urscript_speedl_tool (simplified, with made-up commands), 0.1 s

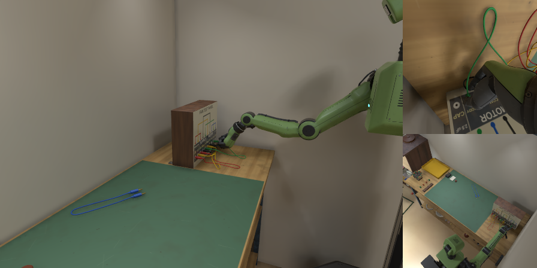R 108 427 1293, -62 32 72, -22 80 -55, 10, tips 15 29 124, 15 64 125, 7 44 74, -10 40 66. Base. Camera 478, 0 28 96, 100 -1 0

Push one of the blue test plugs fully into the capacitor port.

speedl(in_tool([-0.007, -0.008, -0.029, 0.00, 0.00, 0.00]), a=5)
rq_move(230)
set_thumb([0.000, 0.000, 0.000])
set_index([0.000, -0.015, 0.001])
set_middle([0.000, 0.000, 0.000])
set_ring([0.000, 0.000, 0.000])
set_base([0.000, 0.000, 0.00])
